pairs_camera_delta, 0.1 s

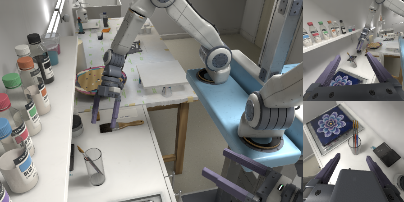R -182 81 944, -16 99 -2, -88 -14 46, 80. L 150 139 559, -73 -34 59, 68 -33 66, 80. Camera 1703, 0 -81 -58

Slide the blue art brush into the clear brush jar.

R: position x=+6 y=-9 z=+6 rotation rx=-0.1 ry=+0.2 rz=-0.3 | L: position x=+0 y=+0 z=+0
